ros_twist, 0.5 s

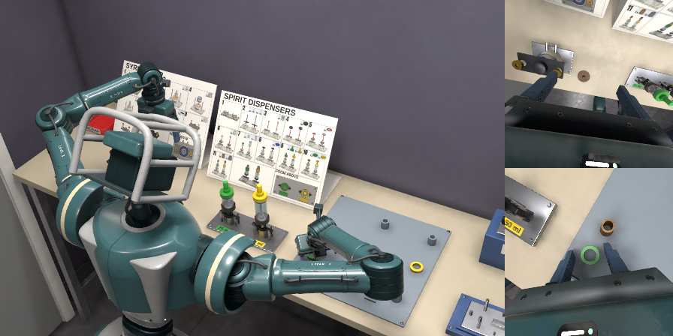R 422 -218 907, 36 33 -87, 68 -74 0, 54. L 467 333 1121, 0 0 -100, 0 -100 0, 110. Base. Camera -631 -781 2175, 64 45 -62, 53 -85 -7

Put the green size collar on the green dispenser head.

right_twist: {linear: {x: 0.000, y: 0.000, z: -0.005}, angular: {x: 0.01, y: 0.01, z: 0.00}}
right_gripper: {position: 0.032}
left_twist: {linear: {x: 0.000, y: 0.000, z: 0.000}, angular: {x: 0.00, y: 0.00, z: 0.00}}
left_gripper: {position: 0.110}
cmd_vel: {linear: {x: 0.000, y: 0.000}, angular: {z: 0.000}}
